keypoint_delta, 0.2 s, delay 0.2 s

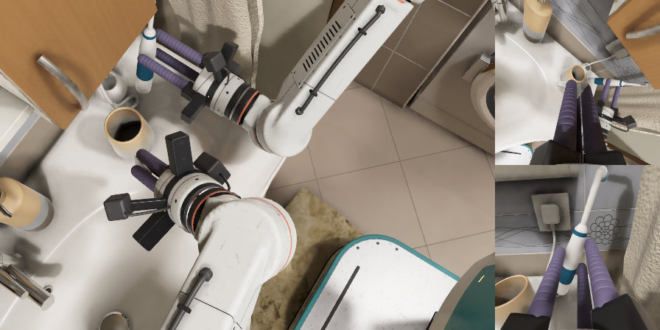R -153 766 408, -84 -6 54, 42 -70 58, 38. L -140 682 189, -58 64 51, -8 -67 74, 10. Camera 912, 0 96 27, 100 0 0

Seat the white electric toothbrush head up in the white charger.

R446501517515473519482525474 L500500500501506492500493507
